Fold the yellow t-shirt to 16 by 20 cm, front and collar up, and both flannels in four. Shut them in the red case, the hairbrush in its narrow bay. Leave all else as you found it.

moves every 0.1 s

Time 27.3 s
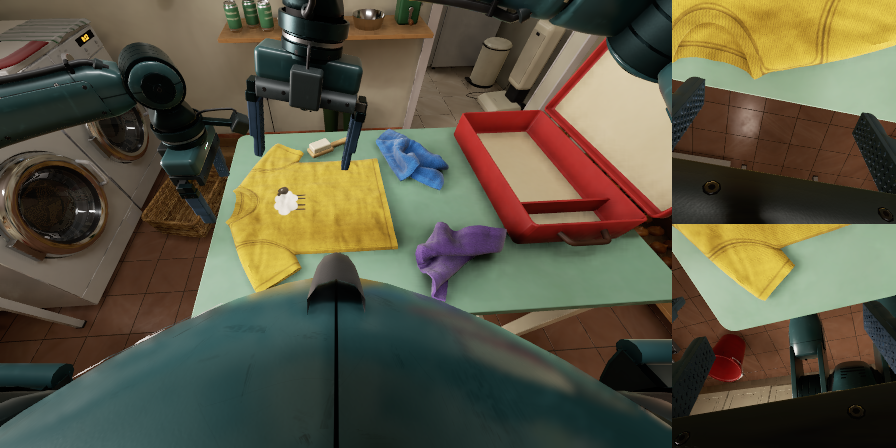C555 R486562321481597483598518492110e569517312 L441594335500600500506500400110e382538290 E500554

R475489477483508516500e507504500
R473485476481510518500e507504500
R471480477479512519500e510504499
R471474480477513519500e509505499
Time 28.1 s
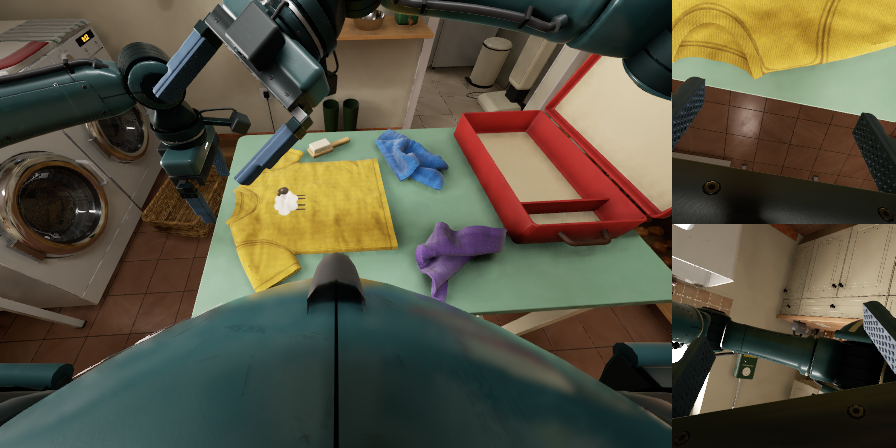C554 R463540307425547454565539435110e576521312 L441594336500600500506500400110e382538290 E500554

R481456519465525516500e510508499
R487459530463526515500e512508498
R492465540461527513500e512509498
R498474550459529511500e511509498
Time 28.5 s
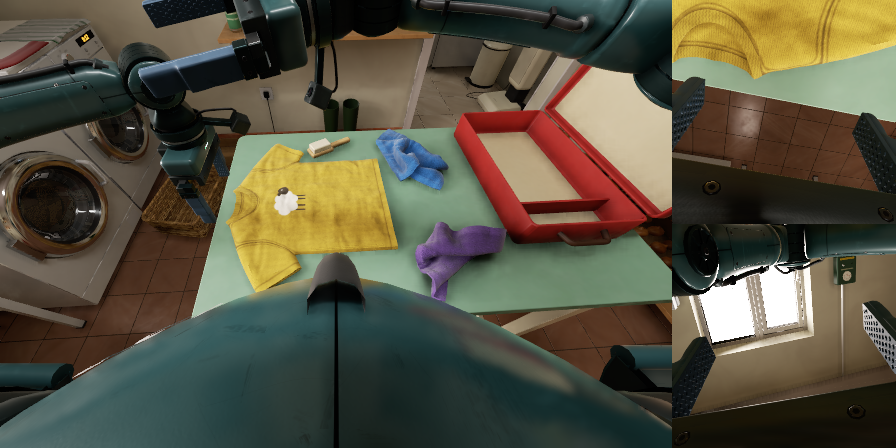C554 R457523319404507473527504404110e581523311 L441594336500600500506500400110e382538290 E500554

R504484556458529508500e512507497
R512498560457529505500e511507497
R518512560456529503500e511508497
R523527557455529501500e513508496
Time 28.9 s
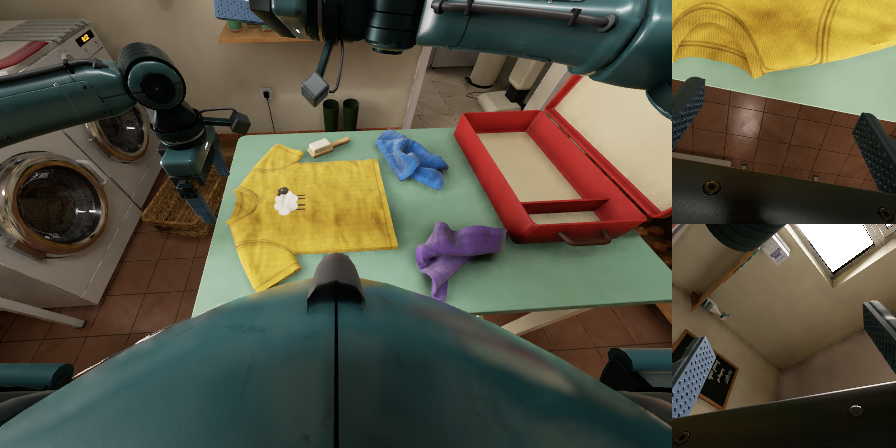C554 R461522344401496516489446417110e586526309 L441594336500600500506500400110e382538290 E500554

R527539550454528499500e510509497
R530545543455527497500e509508497
R532549536456527496500e506506498
R533550527458527495500e503504499
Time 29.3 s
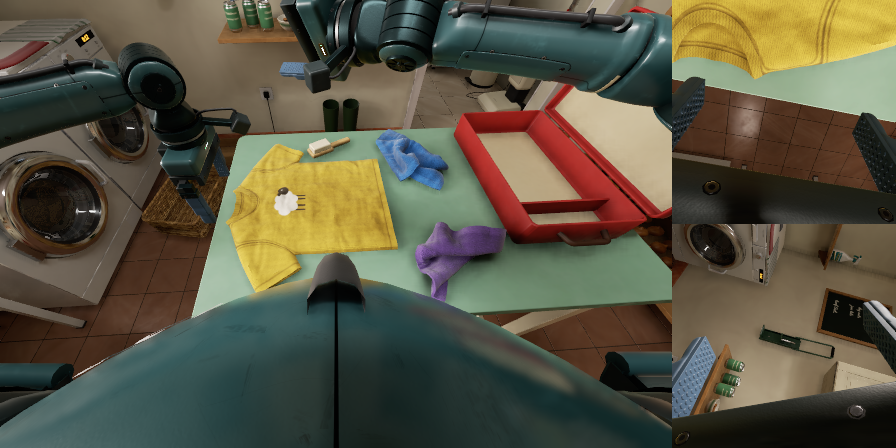C554 R473540362416522549464410478110e590529308 L441594336500600500506500400110e382538290 E500554

R535552516459527494500e503504499
R539552507462526493500e505504498
R543550500465526491500e505503498
R544547493467524490500
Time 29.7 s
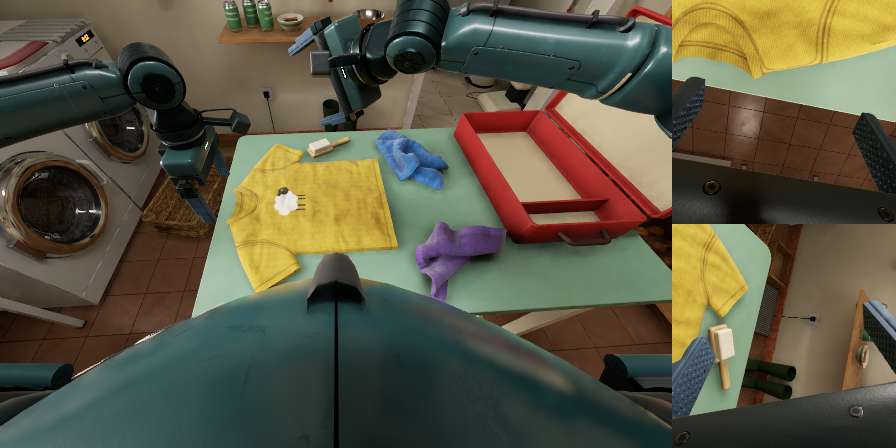C555 R490562366441559555459420543110e591531307 L441594336500600500506500400110e382538290 E500554

R542542487469522490500
R540537481472521489500
R538530477474519489500e502502499
R536525475476517489500
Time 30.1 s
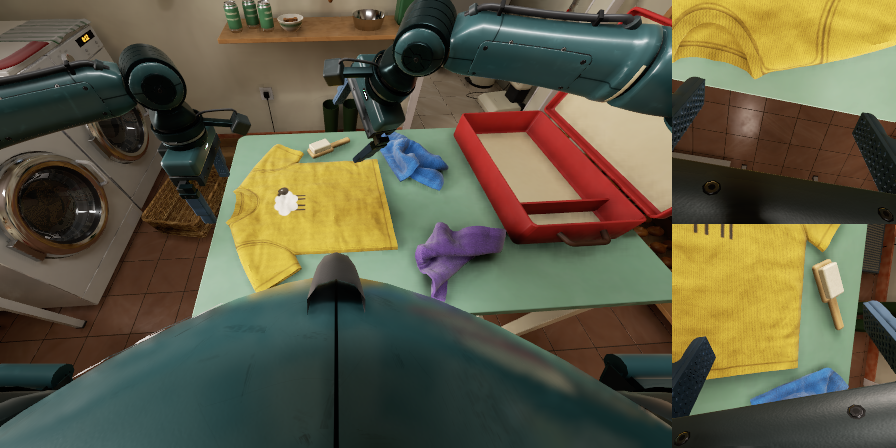C554 R507577359467586538470452582110e593531307 L441594336500600500506500400110e382539290 E500554

R533521474478515489500
R529515475481513490500
R525511476483512491500
R522508478485510491500
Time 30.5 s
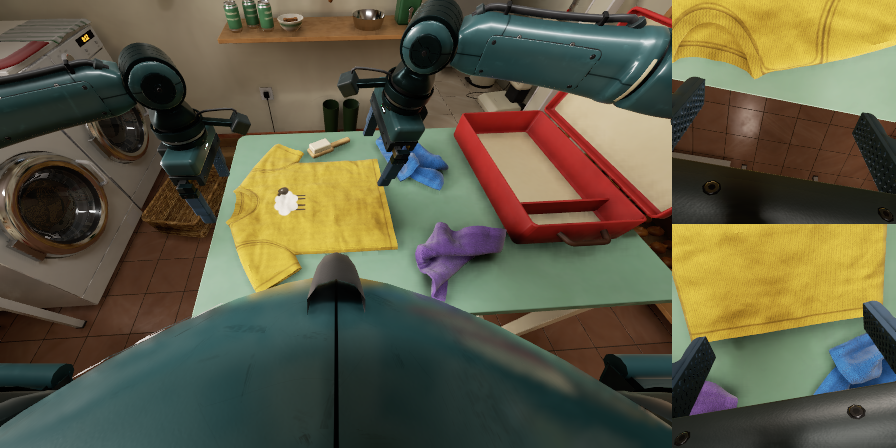C554 R520584348486598516484482597110e595531306 L441594336500600500506500400110e382538290 E500554

R519505481488508492500e500502500
R516503485491506493500
R515503490493505494500
R512502494495504495500
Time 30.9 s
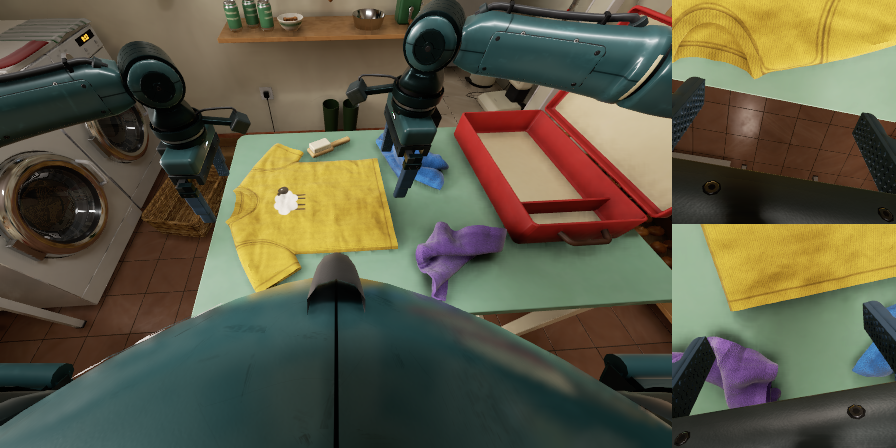C554 R527586341497600502493497600110e595531306 L441593336500600500506500400110e382538290 E500554

R507501497
R503500499
hold
hold
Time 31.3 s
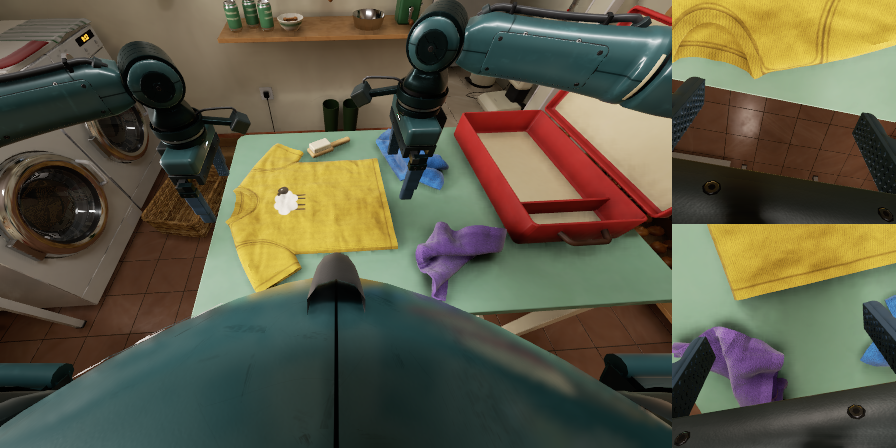C554 R529586341500600500494500600110e596531305 L441593336500600500506500400110e382538290 E500554

R499500500
hold
hold
R500505500500500500495 L500504500500500500495
R500510500500500500488 L500508500500500500488
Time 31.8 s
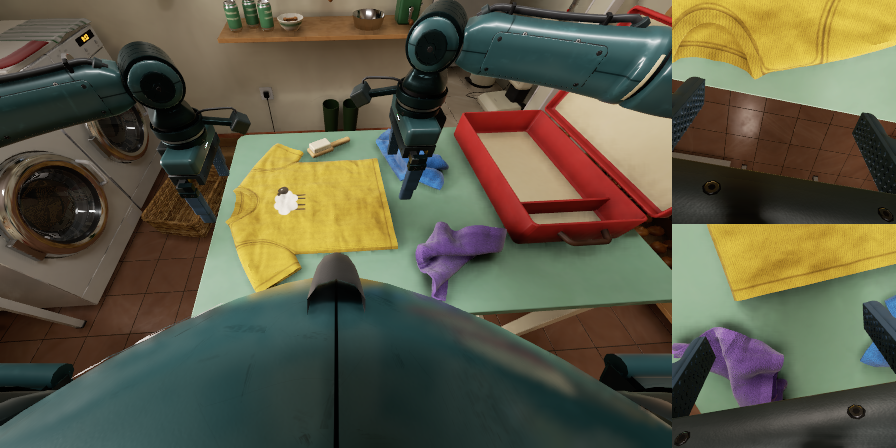C554 R529586341500600500494500600109e595531305 L441594336500600500506500400107e382539290 E500554

R500514499 L500511500
R500517500500500500487 L501513500500500500489
R501521500 L501516501
R501524500499500500486 L500519501500500500486
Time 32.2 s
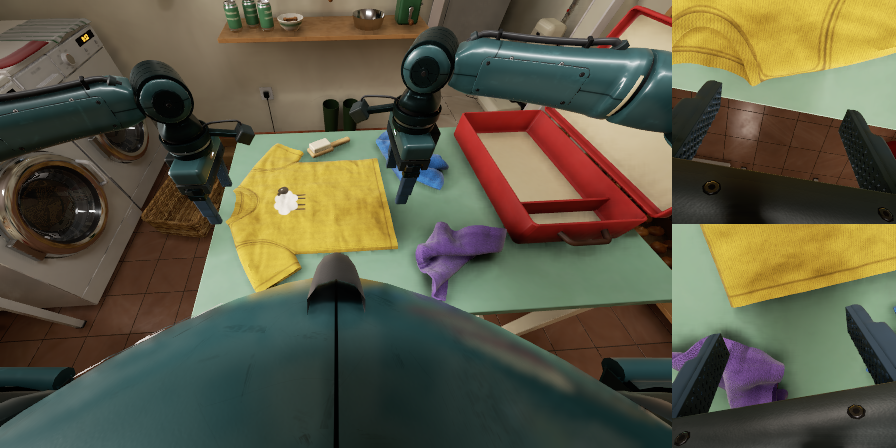C554 R529594340500600500494500600087e595535306 L442599336500600500506500400088e383541290 E500554

R501527499 L499522501
R500530499500500499484 L500523501500500499484
R500531499 L500524500
R500530500500500500486e499511500 L500524501501501500486
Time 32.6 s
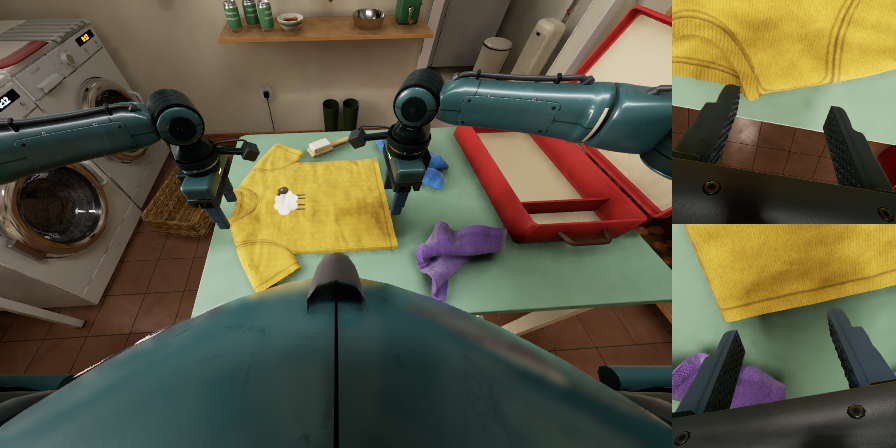C554 R529604340501600500494500600063e595541306 L442608336500600500506500400063e383545290 E500554

R501528500 L500522501
R501525499500500500491 L500520501500500500491
R500522499 L500517500
R500518500500500500495 L500514500500500500495
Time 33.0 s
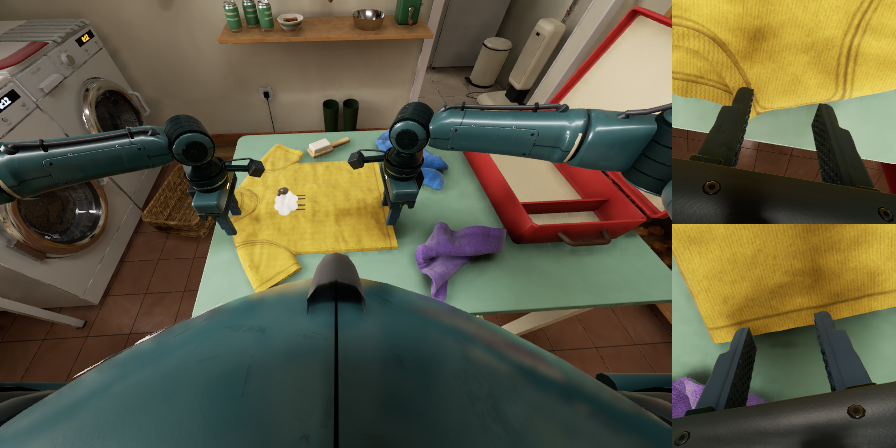C555 R529617340500600499494501600044e594546306 L441618336500600500506500400045e384549291 E500554

R500515500 L500511501
R500512499 L500509500
R500507500 L500506500
hold
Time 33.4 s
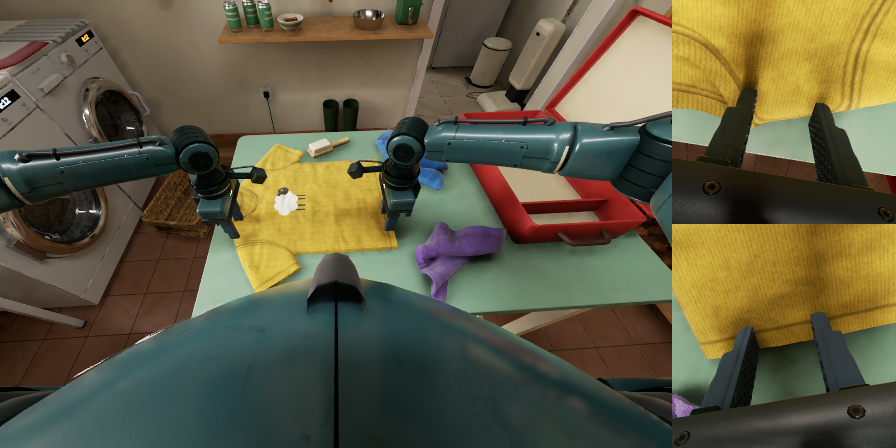C555 R529622340500600499494501600039e593549306 L441622337500600500506500400040e385550291 E500554

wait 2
L500500500
R500502500 L500502500
R500503500 L500503500
R500504499 L500503500
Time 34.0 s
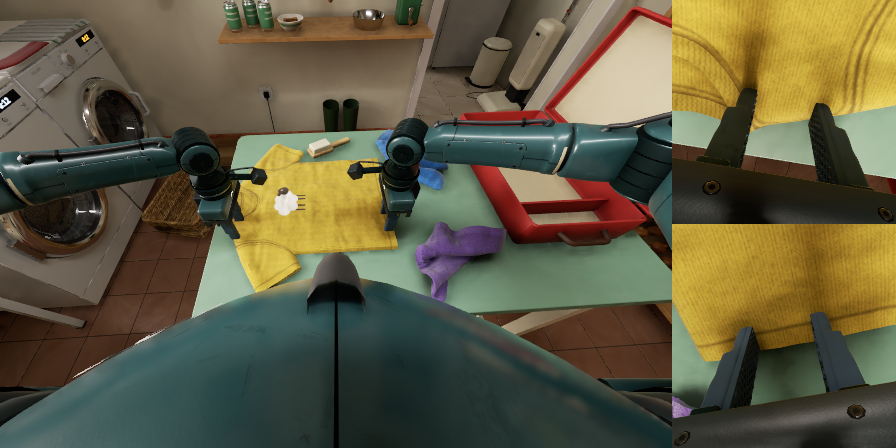C554 R529623340500600499494501600039e593549306 L442623337500600500506500400040e385551291 E500554

R500504499 L500503500
R500504500 L500504500
R500504500 L500504500
R500503500 L500503500
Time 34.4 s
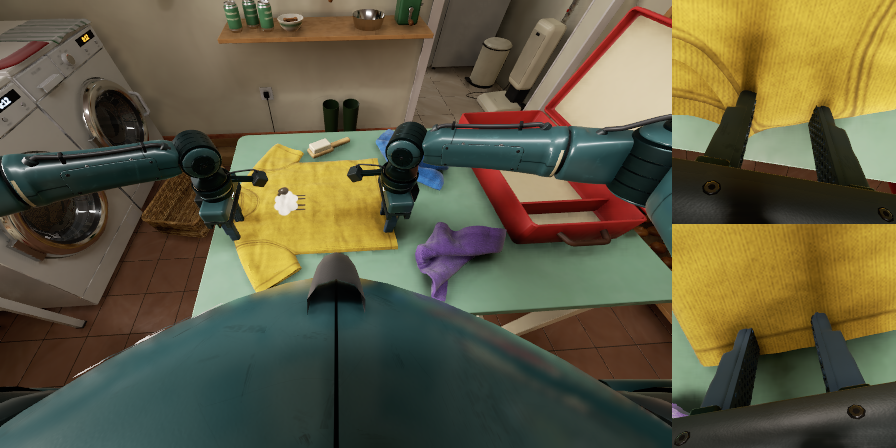C554 R529625340500600499494501600039e593550306 L442624337500600500506500400040e385551291 E500554

R500503500 L500503500
R501504500 L500503500
R501504500 L500504499
R500505500
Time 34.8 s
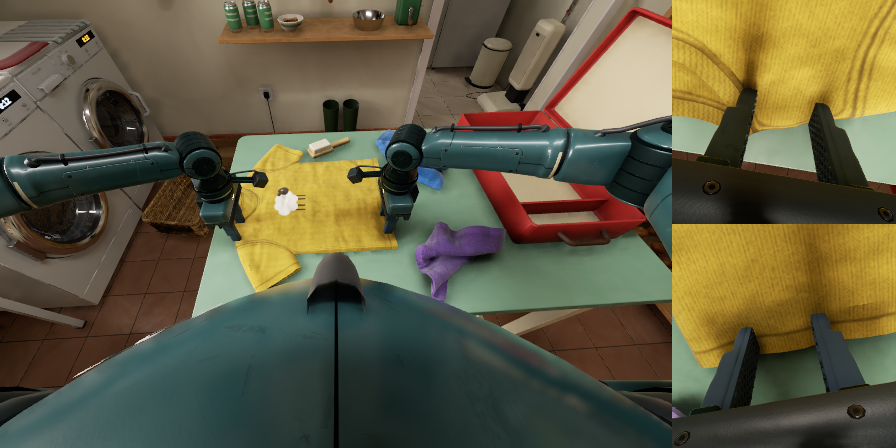C554 R529625340500600500494500600039e593550306 L442625337500600500506500400040e385552291 E500554

hold
hold
R501504500500500500500
R501504500500500500494 L500503500499500500494
hold
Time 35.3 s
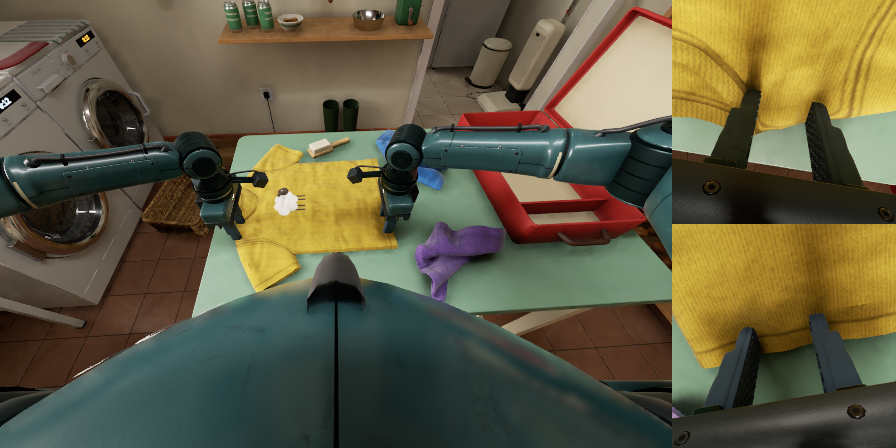C554 R529625340500600500494500600034e593551306 L442625337500600501506501400034e385552291 E500554

hold
hold
R501503500500500500497 L500504499500500500497
hold
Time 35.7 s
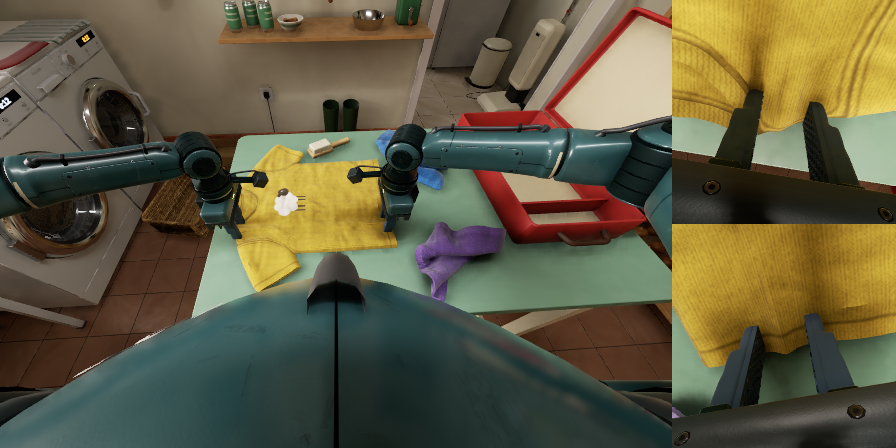C554 R529625340500600500494500600031e593550306 L442625337500600501506501400031e385552291 E500554

R500503500500500500495 L500503499499500500495
hold
R501504500500500500496 L500503500499500500496
hold
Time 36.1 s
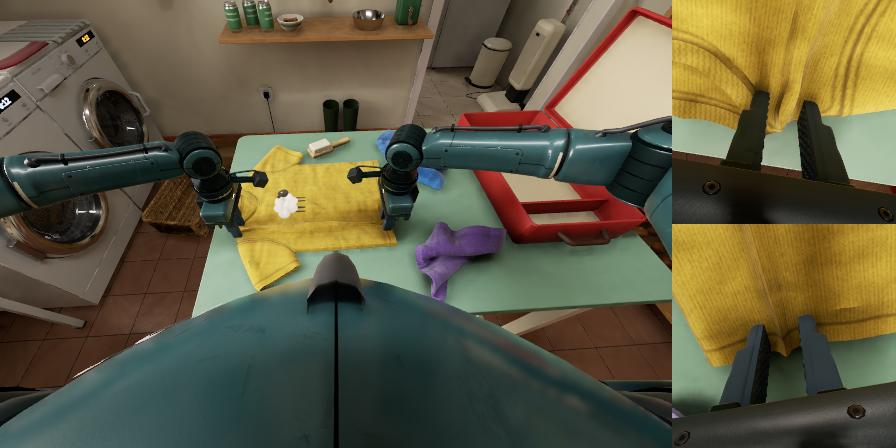C554 R529625340500600500494500600022e593551306 L442625337500600500506500400023e385552291 E500554

R501503500499500500496 L500504499500500500496
hold
R500504500500500499495 L499503499499500500495
hold
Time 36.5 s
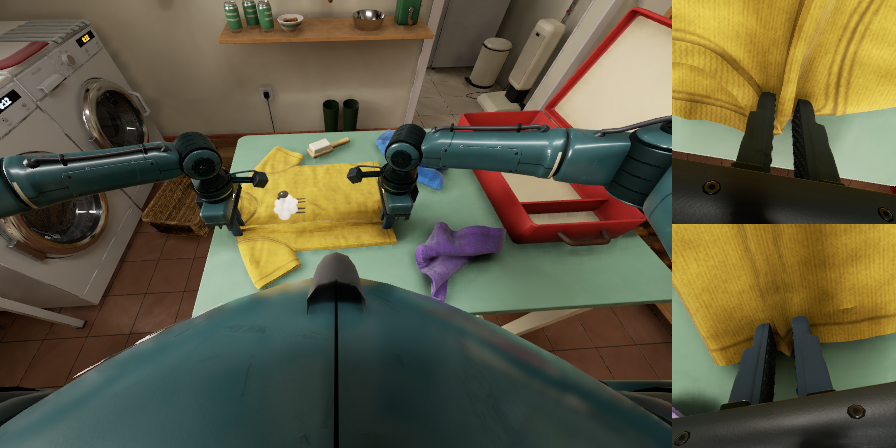C554 R529625340500600500494500600014e593551306 L442625337501600501506501400014e385552291 E500554

R501503500500500500496 L499504500499500500496
hold
R501504500500500500497 L500503499499500500497
hold
